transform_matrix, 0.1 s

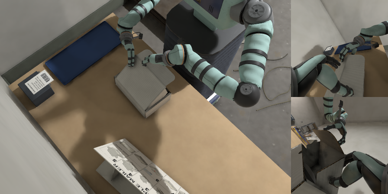R 406 -92 926, 53 61 -58, 29 52 81, 38, tips 12 15 105, 18 68 105, 4 63 105. L 354 12 1000, -12 -18 -98, -70 71 -5, 68, tips 12 1 104, 17 -79 105, 3 -80 105. Base. Camera 853 487 2194, -28 -29 -92, -74 67 1
right matrix: -0.795 0.285 0.535 0.406 0.597 0.519 0.611 -0.092 -0.103 0.806 -0.583 0.926; gripper: 0.038; thumb: 0.012 0.015 0.105; index: 0.018 0.068 0.105; middle: 0.004 0.063 0.105
left matrix: -0.700 -0.705 -0.116 0.354 -0.683 0.708 -0.182 0.012 0.210 -0.048 -0.976 1.000; gripper: 0.068; thumb: 0.012 0.001 0.104; index: 0.017 -0.079 0.105; middle: 0.003 -0.080 0.105
base: 0.000 0.000 0.000

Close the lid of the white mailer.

right matrix: -0.798 0.283 0.532 0.407 0.594 0.519 0.615 -0.094 -0.102 0.806 -0.582 0.927; gripper: 0.036; thumb: 0.013 0.016 0.104; index: 0.018 0.066 0.105
left matrix: -0.702 -0.705 -0.104 0.355 -0.682 0.707 -0.189 -0.014 0.207 -0.062 -0.976 0.984; gripper: 0.069; thumb: 0.013 0.002 0.104; index: 0.017 -0.080 0.105; middle: 0.004 -0.080 0.105
